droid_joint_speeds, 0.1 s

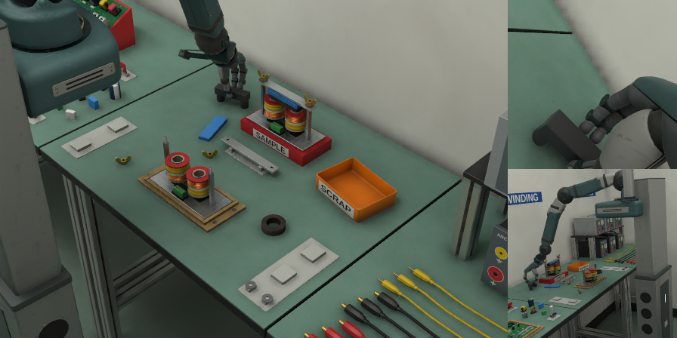R joints -21 92 65 -15 -5, 630 238 42, 2 -4 -100, 91 42 0, 30, tips 15 24 124, 24 69 126, 7 69 125. Torso joints 935. Base. Camera -419 -1095 1136, 50 60 -62, 76 -65 -1

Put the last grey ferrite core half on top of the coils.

[0.00, -0.02, 0.05, -0.03, 0.17, 0.69, 0.000, 0.000, 0.000, 0.000, 0.000, 0.000, 0.000, 0.000, 0.000, 0.000, 0.000, 0.000, 0.00]
